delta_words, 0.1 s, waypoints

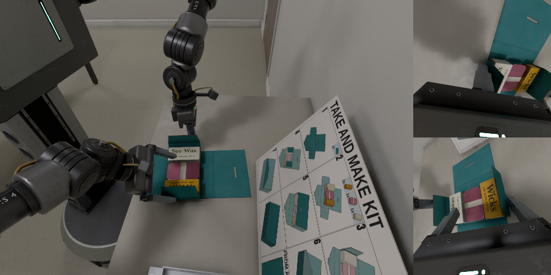R -123 559 363, 65 72 24, 2 30 -95, 110. L -72 581 516, 9 95 -29, 2 -29 -96, 0. Camera 1397, -4 74 67, 100 5 0

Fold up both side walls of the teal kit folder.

R up 3 away 9 tipnear 1 L up 6 near 9 tipaway 3
